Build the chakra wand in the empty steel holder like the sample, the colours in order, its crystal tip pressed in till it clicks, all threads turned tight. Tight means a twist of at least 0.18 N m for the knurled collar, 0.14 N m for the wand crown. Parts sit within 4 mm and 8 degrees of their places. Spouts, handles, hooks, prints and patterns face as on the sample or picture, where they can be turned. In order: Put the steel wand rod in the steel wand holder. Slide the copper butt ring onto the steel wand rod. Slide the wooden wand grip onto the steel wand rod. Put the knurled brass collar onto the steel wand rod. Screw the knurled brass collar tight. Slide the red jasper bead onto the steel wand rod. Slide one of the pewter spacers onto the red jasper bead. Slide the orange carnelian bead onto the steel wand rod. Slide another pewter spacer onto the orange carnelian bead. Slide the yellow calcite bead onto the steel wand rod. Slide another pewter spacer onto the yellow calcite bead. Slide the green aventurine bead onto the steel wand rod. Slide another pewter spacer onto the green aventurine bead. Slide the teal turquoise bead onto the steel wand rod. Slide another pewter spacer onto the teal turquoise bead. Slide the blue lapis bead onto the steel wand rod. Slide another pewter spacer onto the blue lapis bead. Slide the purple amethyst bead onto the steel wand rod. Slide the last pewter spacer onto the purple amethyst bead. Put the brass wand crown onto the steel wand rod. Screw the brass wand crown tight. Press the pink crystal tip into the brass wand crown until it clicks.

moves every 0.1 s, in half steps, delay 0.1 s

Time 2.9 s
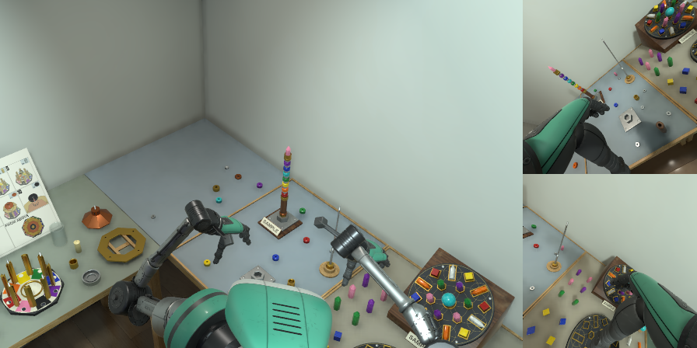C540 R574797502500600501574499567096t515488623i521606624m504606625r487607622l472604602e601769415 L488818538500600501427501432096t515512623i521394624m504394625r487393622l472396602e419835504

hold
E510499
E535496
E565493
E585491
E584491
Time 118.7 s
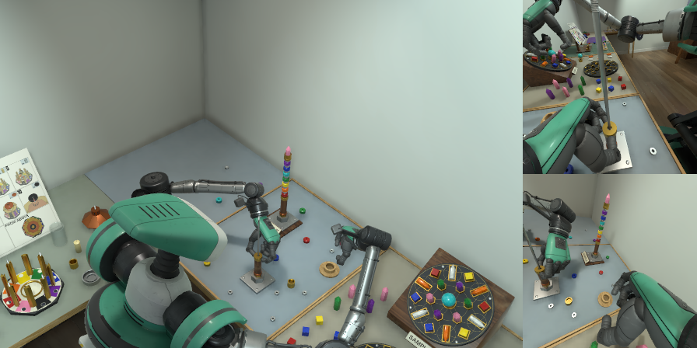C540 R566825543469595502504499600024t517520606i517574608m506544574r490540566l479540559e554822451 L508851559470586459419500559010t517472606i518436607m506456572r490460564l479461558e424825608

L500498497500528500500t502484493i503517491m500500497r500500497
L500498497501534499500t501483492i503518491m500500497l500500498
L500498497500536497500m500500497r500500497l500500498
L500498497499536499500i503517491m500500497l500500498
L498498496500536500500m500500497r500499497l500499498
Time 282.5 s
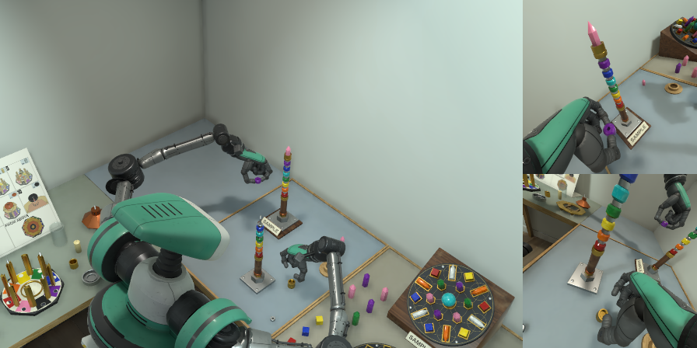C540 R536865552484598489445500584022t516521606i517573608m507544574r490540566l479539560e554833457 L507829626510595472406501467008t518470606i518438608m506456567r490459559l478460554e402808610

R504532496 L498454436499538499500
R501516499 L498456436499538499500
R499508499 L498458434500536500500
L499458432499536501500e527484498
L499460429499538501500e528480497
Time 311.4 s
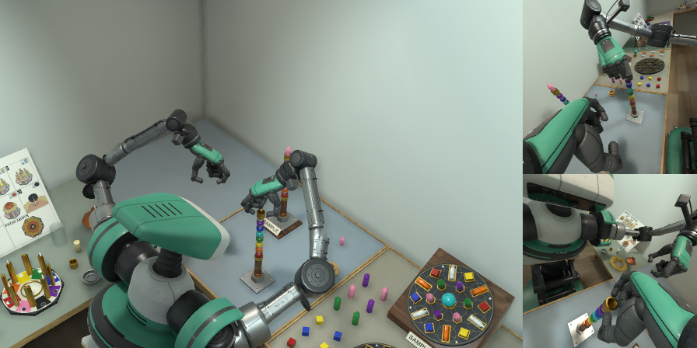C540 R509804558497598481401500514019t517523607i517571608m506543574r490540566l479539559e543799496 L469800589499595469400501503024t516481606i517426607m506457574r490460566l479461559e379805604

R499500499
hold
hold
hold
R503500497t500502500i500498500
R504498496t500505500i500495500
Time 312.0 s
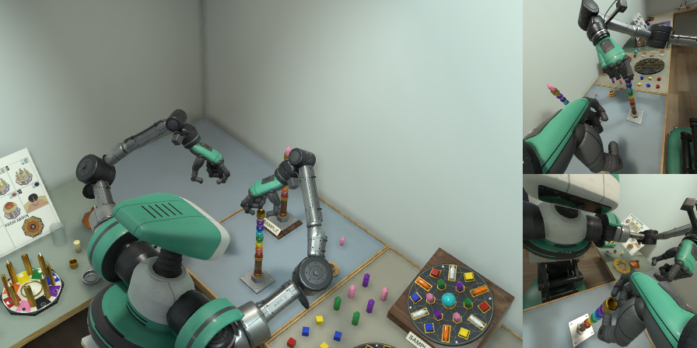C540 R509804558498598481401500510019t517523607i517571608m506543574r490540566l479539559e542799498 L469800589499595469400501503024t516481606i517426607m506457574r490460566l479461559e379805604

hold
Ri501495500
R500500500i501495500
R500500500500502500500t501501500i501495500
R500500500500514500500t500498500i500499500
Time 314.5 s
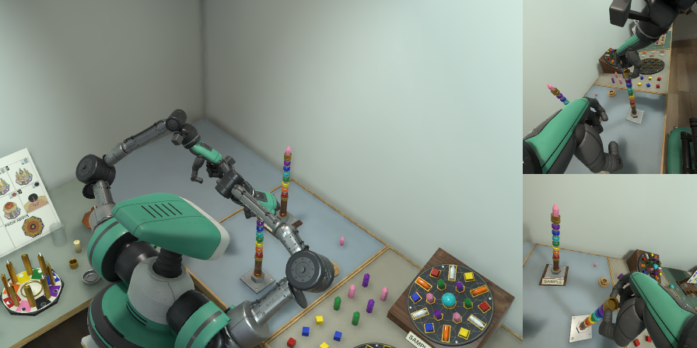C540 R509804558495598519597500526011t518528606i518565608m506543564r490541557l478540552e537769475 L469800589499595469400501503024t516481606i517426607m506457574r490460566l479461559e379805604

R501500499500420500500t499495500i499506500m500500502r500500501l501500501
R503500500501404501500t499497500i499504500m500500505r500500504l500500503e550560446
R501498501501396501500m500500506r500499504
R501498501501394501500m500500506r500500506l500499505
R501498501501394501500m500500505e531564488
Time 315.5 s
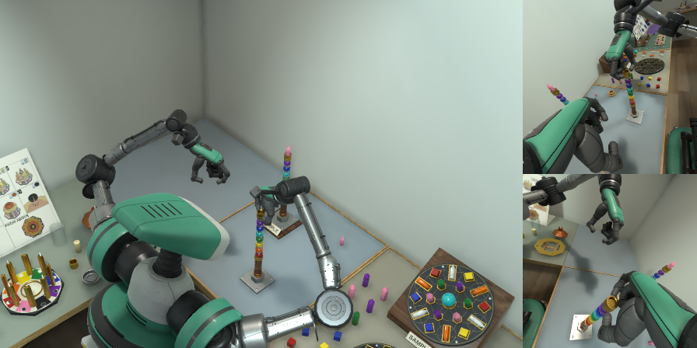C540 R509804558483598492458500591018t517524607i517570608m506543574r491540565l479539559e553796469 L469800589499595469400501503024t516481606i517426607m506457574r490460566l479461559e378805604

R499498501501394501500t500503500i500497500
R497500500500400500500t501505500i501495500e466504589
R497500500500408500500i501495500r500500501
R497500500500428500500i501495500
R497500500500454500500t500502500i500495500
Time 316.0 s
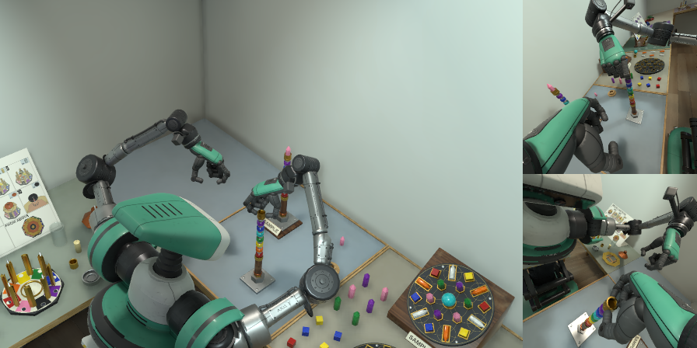C540 R509804558495598481402499520011t518528607i518565608m506543574r491540566l479539560e544799494 L469800589499595469400501503024t516481606i517426607m506457574r490460566l479461559e379805604

R501500499501492499500i500499500
R501500499501524499500t499499499i500498499r500500499l500500499
R503500497499556499500t500502498i501496498m500500498r500500497l500500498e531498446
R501500499499580499500t500505497i501493496m500500497l501500497
R501498499500596500500m500500497r500500497
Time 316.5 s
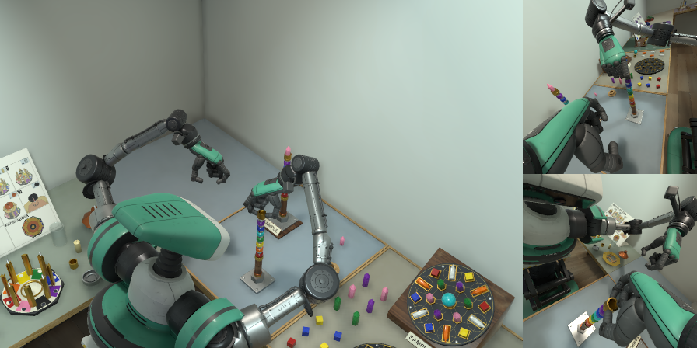C540 R509804558492598483411501546010t517529606i518563608m506543572r491540564l479539558e548799487 L469800589499595469400501503024t516481606i517426607m506457574r490460566l479461559e379805604

R501500499500604500500t501507498i501492497m500500497r500500497l501501497e533490401
R500500497500608500500t501506498m500500497
R500500497500610500500m500500497r499500497l500500498
R500500497500608500500m500500497r499500497l500500498
R500500497501608499500e490450448
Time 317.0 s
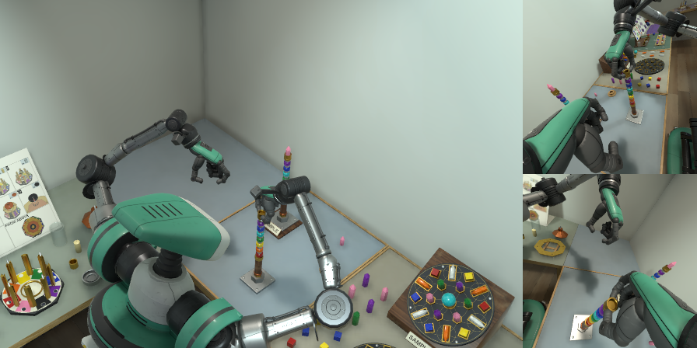C540 R509804558481598495477501597009t518529607i518563608m506543568r490540560l479540555e553795469 L469800589500595469400501503024t516481606i517426607m506457574r490460566l479461559e379805604

R497500497499608499500m500500497r500501497l500501498
R497500497499608499500e472432495
R497502497499606499500
R497502497499606499500m500501498r500501499l500501498e455426532
R496502499499602499500
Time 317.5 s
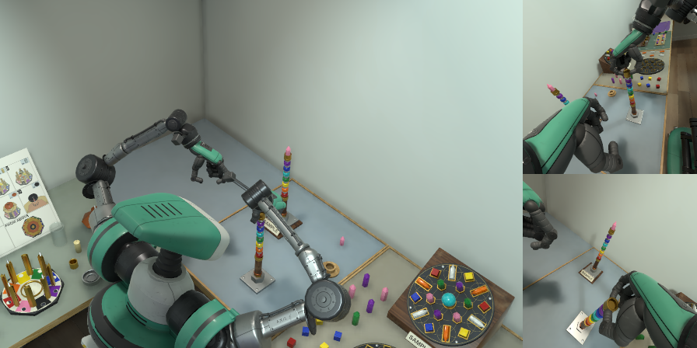C540 R509804558486598514573500569009t518529607i518563608m506543564r490541557l478541552e545777465 L469800589499595469400501503024t516481606i517426607m506457574r490460566l479461559e378805604

R497500500499592499500t500504498i501494498m500501499l500500499
R497500500499570499500t500502499i500498499m500500501l500500501
R499500499499546499500t500499500i500501500m500499501r500499501
R499500499500510500500t500498500m500499501l500500501
R500500500499476501500t500497501i500502500e513508481
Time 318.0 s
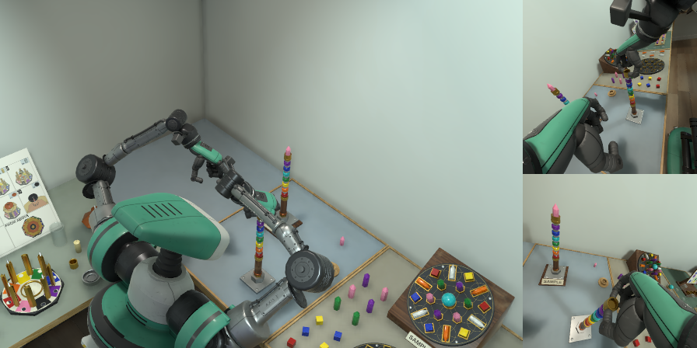C540 R509804558496598519597500524011t518528607i518565608m506543564r490541557l478541552e536768475 L469800589499595469400501503024t516481606i517426607m506457574r490460566l479461559e379805604

R501500499499444501500t500497501i500502500
R501500499499420501500t499495500i499506499m500500502r500500501l501500501
R503500500501404501500t499497499m500500506r500500503l501499504e553562446
R504500501501398501500i499503500m500500506r500499504l500500503
R501498501501394501500m500500506l500500503
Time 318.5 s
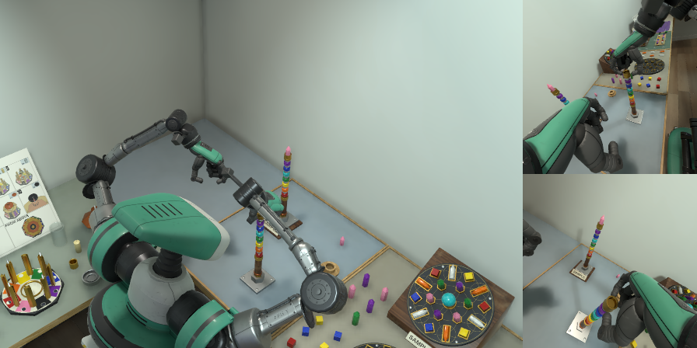C540 R509804558485598510559501581018t517523606i517570607m506543569r490540560l478540555e547780464 L469800589500595469400501503024t516481606i517426607m506457574r490460566l479461559e378805604

R500498503501392501500m500500504r500500505l500500502e534568486
R501498504503392503500m500500503
R503498503503394503500l500500502
R500500503501394501500m500501501
R499500501501392501500r500500501l501499502e496534572
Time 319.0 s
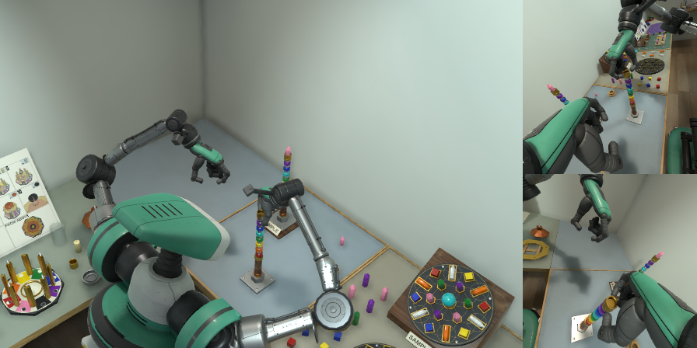C540 R509804558482598494468500595018t517523606i517570608m506543573r490540565l478541558e553796469 L469800589500595469400501503024t516481606i517426607m506457574r490460566l479461559e379805604

R499500501501392501500
R499498501501394501500t500503500i500497500
R499500501500400500500t501505500i501495500e464504597
R499500501501408499500i501495500
R497500500501430499500i501495500
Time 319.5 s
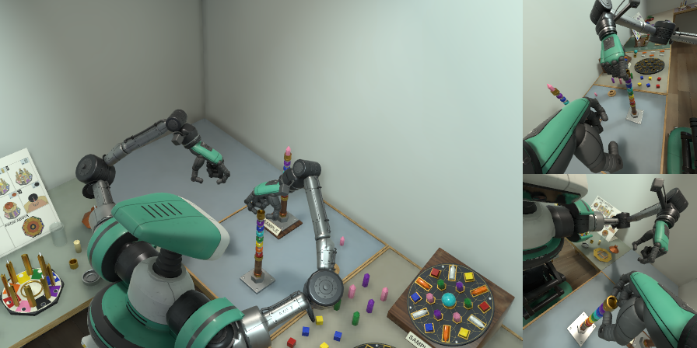C540 R509804558492598482408500539014t517527606i517567608m506544574r490540566l479540559e548799487 L469800589499595469400500503024t516481606i517426607m506457574r490460566l479461559e378805604

R497498500500452500500t500502500i500495500
R499498499500476500500i500497500
Rt499499499i500498499
Rt500502498i501496497m500500498r500501498l500500499
R500500500499500499500t500505497i501494496m500500497r500500497l500500497
Rm500500497
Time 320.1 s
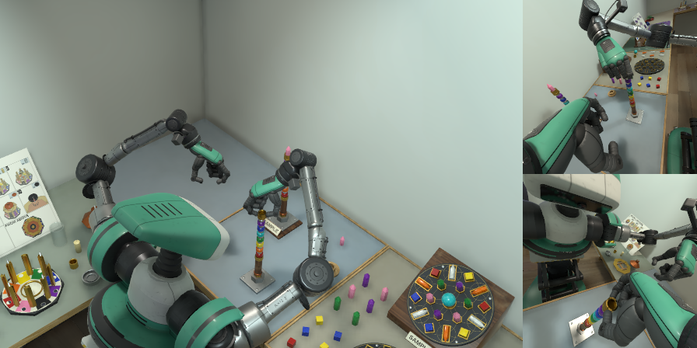C540 R509804558498598481401499510011t517527606i518563608m506544573r490540566l479540559e542799497 L469800589499595469400501503024t516481606i517426607m506457574r490460566l479461559e378805604

Rt500506498i501493498m500500497r500500497
Rm500500497r500500497l501501498
R500498497500502500500m500500497l501501498
R501500499500514500500m500500497r500500497l500501498e510496484
R501500499500532500500
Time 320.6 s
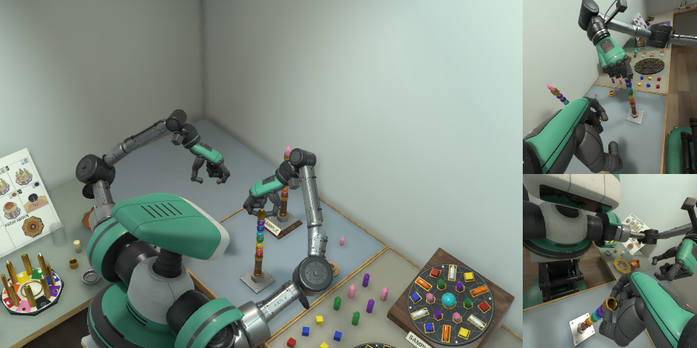C540 R509804558498598481401500511009t518529606i518563608m506544568r491540561l479540555e542799497 L469800589500595469400501503024t516481606i517426607m506457574r490460566l479461559e378805604

R501500499500558500500m500500497r500500497l500500498
R501502499500580500500
R503502497500596500500m500500497r499501498l500501498e540496408
R503502497500604500500
R500502497500608500500
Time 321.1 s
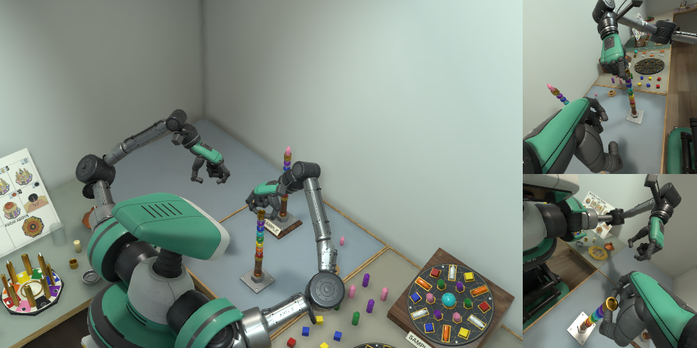C540 R509804558488598485421500561009t517529606i518563608m506544564r490540558l479541552e550799482 L469800589500595469400501503024t516481606i517426607m506457574r490460566l479461559e378805604

R500502497500608500500m500501499r500501499l500500499e510468415
R500502497500608500500
R500502497499608499500
R497502497499606499500r500502499e480440469
R497502497499606499500
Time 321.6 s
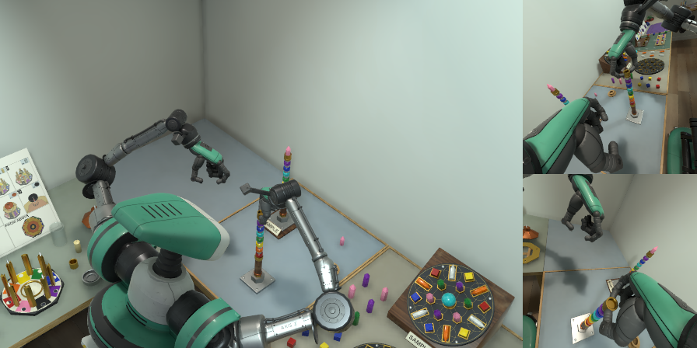C540 R509804558481598502515501599010t518529606i518563608m506545563r490542556l478542551e551787462 L469800589500595469400501503024t516481606i517426607m506457574r490460566l479461559e378805604

R496502499499608499500
R497502500499608499500
R497502500499602499500e447430549
R499502499499592499500t500504498i501494497
R499502499499570499500t500501499i500498499
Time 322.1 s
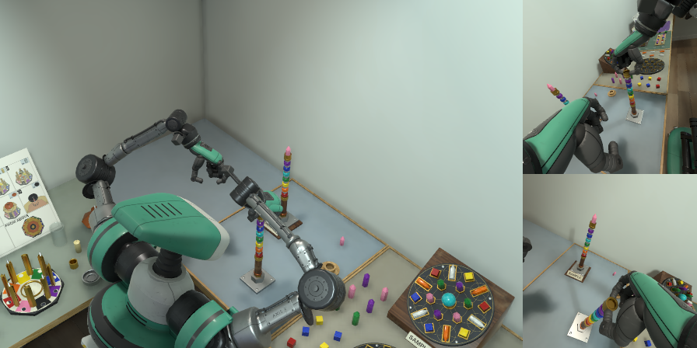C540 R509804558490598517588501547010t518529606i518563608m506545563r490543556l478542551e539770470 L469800589499595469400500503024t516481606i517426607m506457574r490460566l479461559e378805604

R499502499499546499500t500499500i500501500
R499502499499510499500t500498500i500501500
R500500500499476499500t500497500i500502500
R501500499499444501500t500497501i500502500e534528463
R501500499500420503500t499494501i499506500m500499502r500499501l500499501
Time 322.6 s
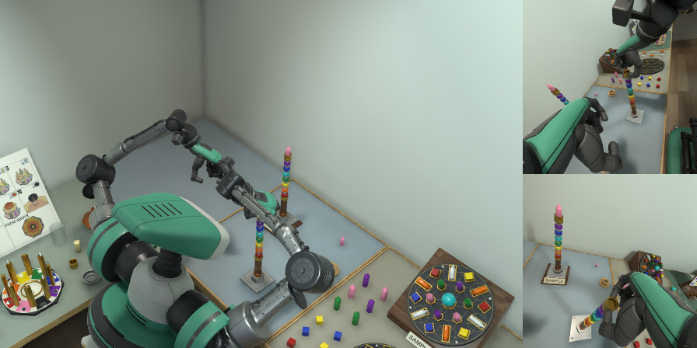C540 R509804558494598518594500534013t518527606i518566608m506545563r490543556l478542551e539770471 L469800589500595469400501503024t516481606i517426607m506457574r490460566l479461559e378805604

R503498500501404501500t499497500m500499506r500499502
R501500501501396501500m500498507r500498506l501498505e548568454
R501500501501394501500m500499507r500499504l501499504
R501498501501394501500m500500506r500497505l501498504
R503496503501392501500r500498503l500500504
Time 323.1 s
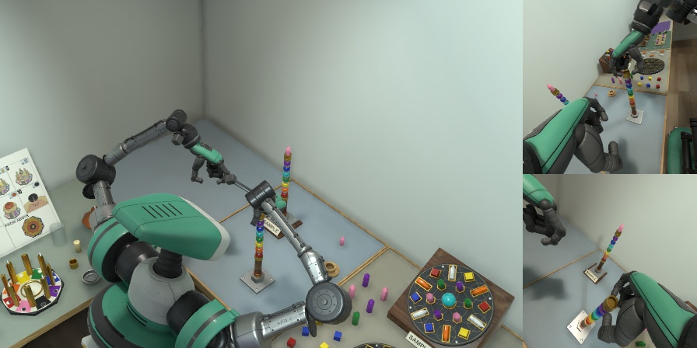C540 R509804558482598505534501594018t517523606i517571608m506543571r490541561l479540555e551787462 L469800589500595469400501503024t516481606i517426607m506457574r490460566l479461559e379805604

R500498503501392501500r500499503l500500504e516552532
R500500503501392501500m500500501r500500502
R500500503501392501500
R499500501501392501500r500501502e487524585
R499500501501394501500t501503500i501497499
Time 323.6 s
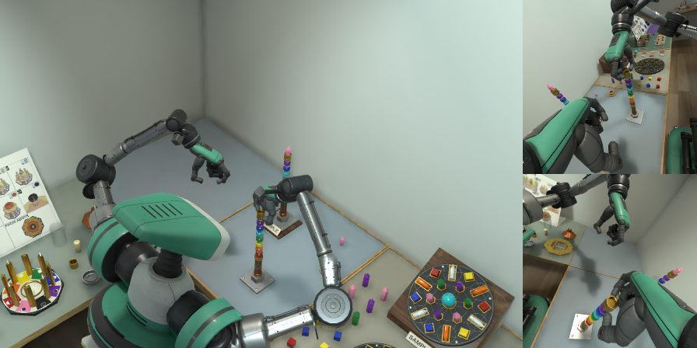C540 R509804558485598488441501581019t517524606i517571608m506543574r490539565l478539559e552798477 L469800589499595469400501503024t516481606i517426607m506457574r490460566l479461559e379805604

R497498500501400501500t501505500i501494499
R497500500500408500500i501495500
R499500499501430499500i500495500e465496564
R500500500501456499500i500495500
R501498499500492500500t500501500i500497500
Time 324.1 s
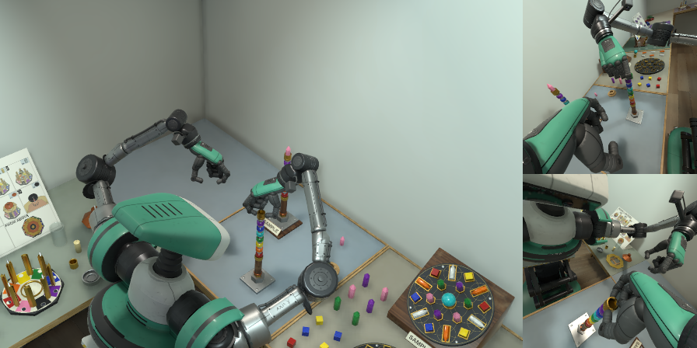C540 R509804558496598482401500517011t518528606i517565608m506543574r490540566l478539560e543799495 L469800589499595469400501503024t516481606i517426607m506457574r490460566l479461559e379805604

R501500499499524499500t499499499i500499499
R501500499499556499500t500502498i501497498m500500498r500500498l500500498e529498447
R501500499500580500500t500505498i501495497m500500497r500500497l501500497
R501498499500596500500i501495498m500500497
R501500499500604500500t501506499i501493498m500500497r500500497l501501497e530484404
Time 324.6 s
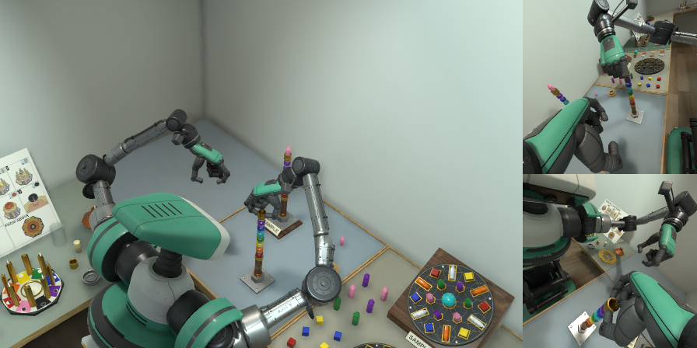C540 R509804558490598484416500554009t517529606i518563607m506543572r490540564l479539557e550799482 L469800589500595469400501503024t516481606i517426607m506457574r490460566l479461559e378805604

R500500497500608500500t501506498i501493498m500500497r500500497
R500498497501608499500t501505499m500500497l500500498
R500498497501608499500t500504499i500496499m500500497r500500497l500500498
R499498499500608500500i500496499m500500497l500500498e487446448
R499500499500606500500t500503499i500496499m500500497r500501497l500501498
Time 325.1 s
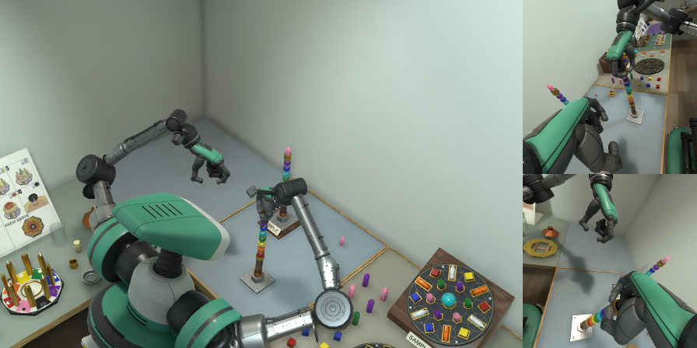C540 R509804558481598499496500600000t518536604i519556605m507543567r491540560l479540554e551789462 L469800589500595469400501503024t516481606i517426607m506457574r490460566l479461559e378805604

R500500497500606500500t500503500i500496500m500500497l500501498
R500502497500588500500t500503500i500496500m500501498r499501498l500501498
R501500499500548500500t500503499i500497500r499501498
Rt500504499i500497500m500501499l500501499
R501500499i500497500m500501499r500502499
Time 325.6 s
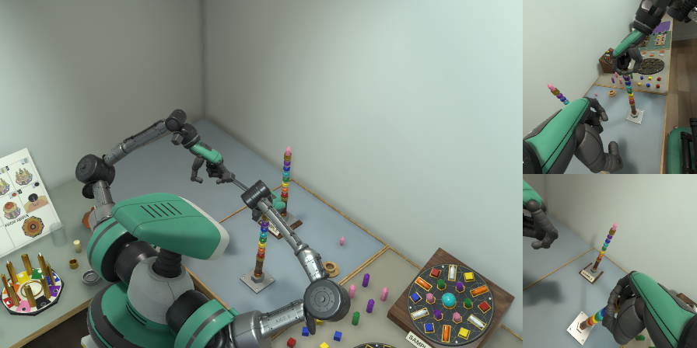C540 R509804558485598511560500580000t518539604i520551605m507544563r490541556l478541551e547779463 L469800589500595469400501503024t516481606i517426607m506457574r490460566l479461559e378805604

Rt500501500i500499501m500501498r500501499l500501499
Rt500500501i500501502m500500501r500501500l500500501
R500500500500500500500i500500501m500499503r500500502l501499502
Rm500499504r500499503l501498503
Rt500502500m500500503r500499503
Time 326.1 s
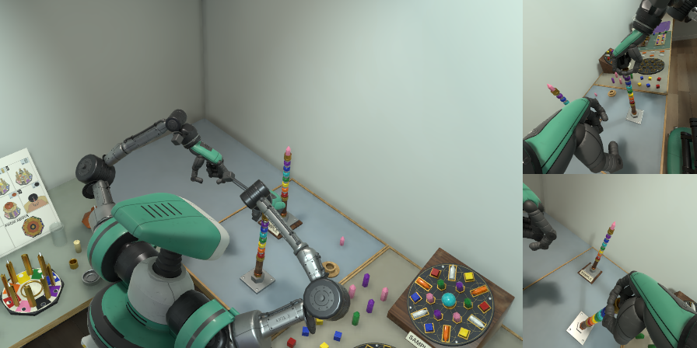C540 R509804558485598511560500580000t518538606i520551606m507544565r490542558l479541553e547779463 L469800589500595469400501503024t516481606i517426607m506457574r490460566l479461559e378805604

Rm500500503r500499502l500499502
hold
Rt500501499r500500501
Rt500495500i499507501m500500502r500500502l501500502
Rt500488501i498516501r500500503l500500503
Rt499484501i497520501m500500502r500500504
Rt499488501i497518500m500500502
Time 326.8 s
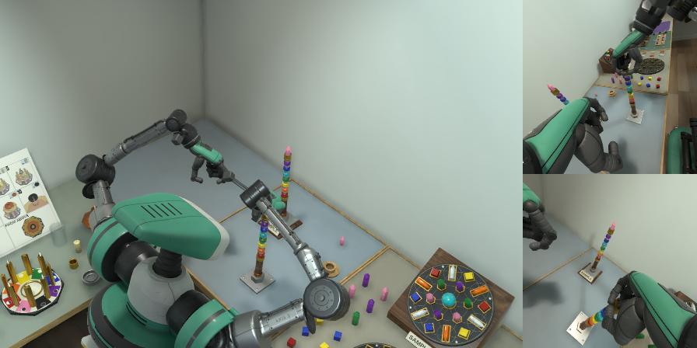C540 R509804558485598511560500580006t517532606i518561607m507544569r490541562l478540557e547779463 L469800589500595469400501503024t516481606i517426607m506457574r490460566l479461559e378805604

Rt499492502i498511500m500500505r500500502l500500502
Rt500497500i500503500r500500502
hold
Ri500498500r500499501l501499501
Rr500499501
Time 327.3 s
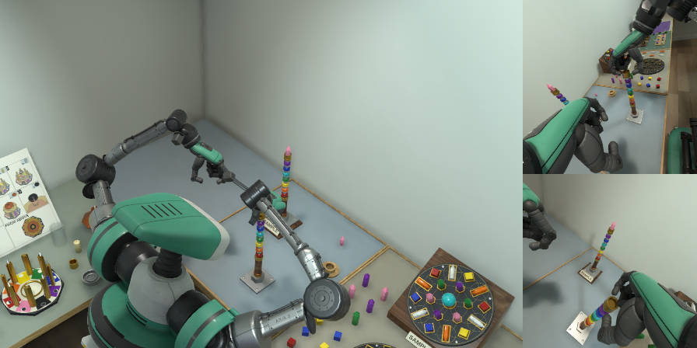C540 R509804558485598511560500580022t517522607i517574607m507544574r490541565l478540559e547779463 L469800589500595469400501503024t516481606i517426607m506457574r490460566l479461559e378805604

R500496500
R500490500
R499482499
R499476499
R500474500
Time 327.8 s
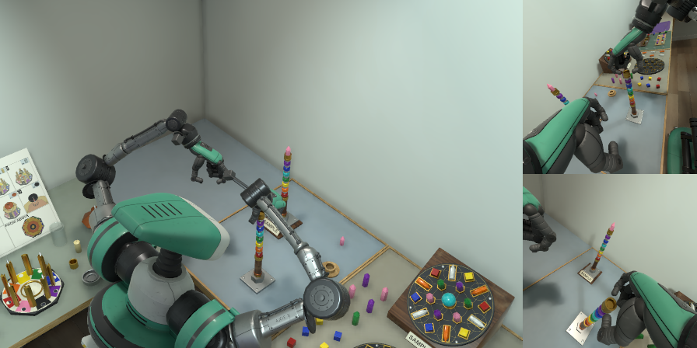C540 R509802558485598511560500580022t517521607i517573607m507544574r490540566l479539560e546778463 L469800589499595469400501503024t516481606i517426607m506457574r490460566l479461559e378805604

R500478500
R500484500
hold
R500496500500496500500
R500500500500482500500
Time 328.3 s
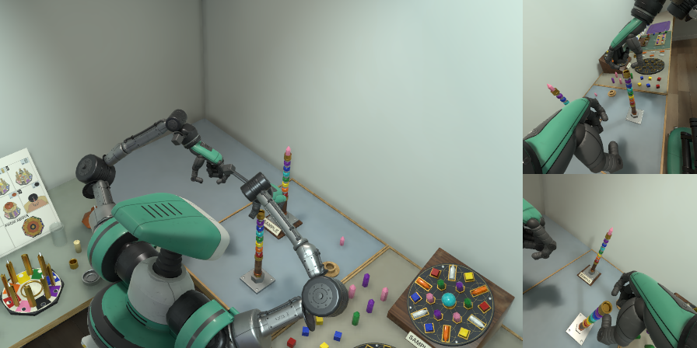C540 R509798558485598511560500580022t517521607i517573607m507544574r490540566l479539560e546777464 L469800589499595469400501503024t516481606i517426607m506457574r490460566l479461559e378805604

R501502499500464500500
R503506500501440501500e523540488
R501508501501420501500
R501508501501406501500t500501500i500499500
R501510501500398500500
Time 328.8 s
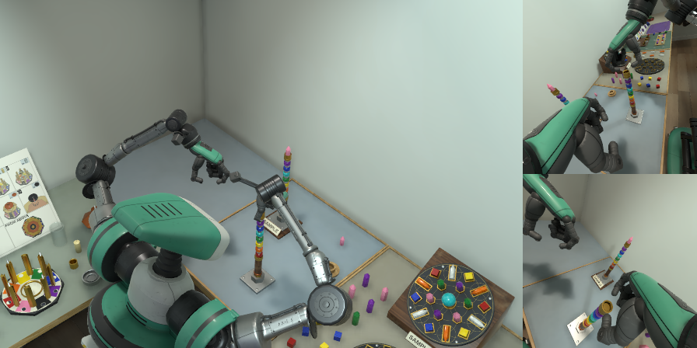C540 R509799558481598503515500599022t517521607i517573607m507544574r490540566l479539560e551788464 L469800589500595469400501503024t516481606i517426607m506457574r490460566l479461559e378805604

R501510501500396500500t500504499i500497499m500500498r500500498l500500499e509544551
R500508503501396501500t500500499i500499500m499500500r499500500l501500500e499536564
R499508501501396501500r499500500l500500501e489530579
R499510501501394501500t500499501r500500501l500500501e478520588
R499510501500394500500t500500501
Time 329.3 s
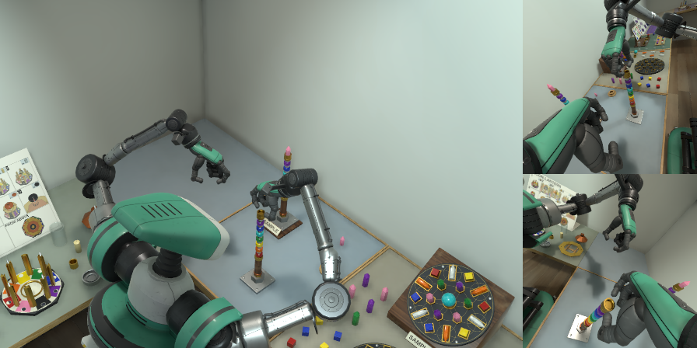C540 R509801558485598488437500577020t517523606i517571607m506544574r490540566l479539559e551796477 L469800589500595469400501503024t516481606i517426607m506457574r490460566l479461559e378805604

R497508500501398499500
R497510500501404499500e453498580
R499508499500414500500e452462554
R499504499499436499500e461434523
R500502497501460499500e468430505
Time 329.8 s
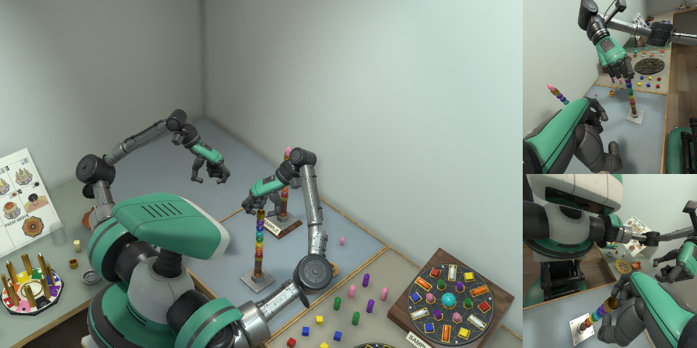C540 R509804558499598481400499500020t517523607i517571607m506544574r490540566l479539560e541795498 L469800589499595469400501503024t516481606i517426607m506457574r490460566l479461559e378805604

R500500497501480499500
hold
R500498500500500500500
R500500500
Rt500504499i500496500
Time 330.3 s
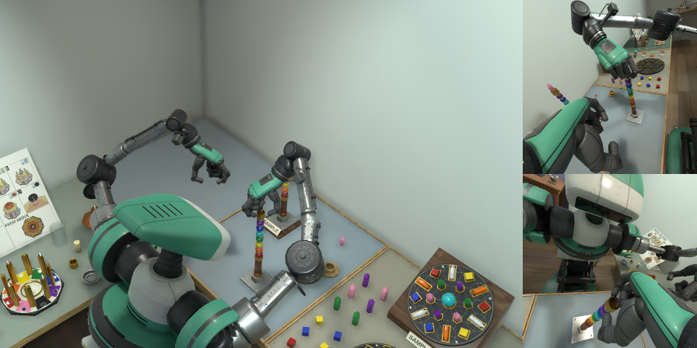C540 R510804557504598481402500481020t517523607i517571607m506544574r490540566l479539560e537787498 L469800589500595469400501503024t516481606i517426607m506457574r490460566l479461559e379805604

R499500501t501505500e497492500
R500498503i501495500
Ri500495500
R500502500t500502500i501495500
Ri501495500
